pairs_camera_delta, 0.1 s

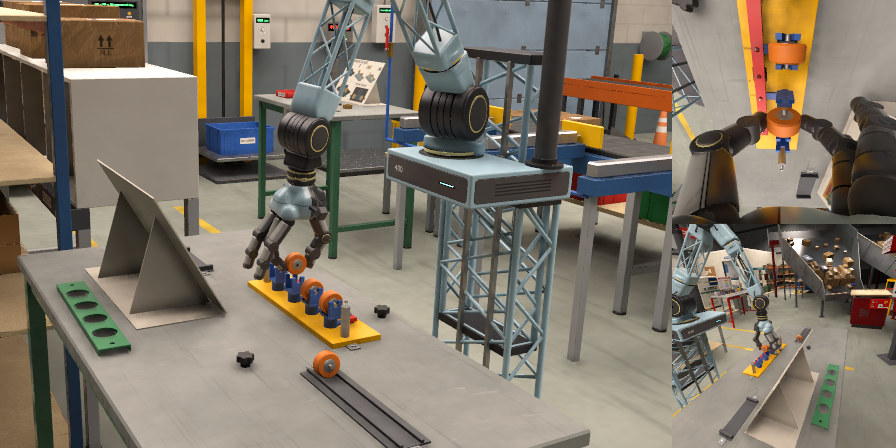R -87 77 1788, -8 94 34, -88 10 -47, 37, tips 0 -32 175, 30 95 176, 0 29 177, -30 94 176. Base. Camera 645, 3 -97 -26

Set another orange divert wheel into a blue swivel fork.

position x=-1 y=+1 z=+0 rotation rx=+0.0 ry=-0.5 rz=-0.1 grip=-15 thumb thumb_x=+0 thumb_y=+13 thumb_z=-3 index index_x=+0 index_y=+0 index_z=+0 middle middle_x=+0 middle_y=-20 middle_z=-6 ring ring_x=+0 ring_y=+1 ring_z=+0
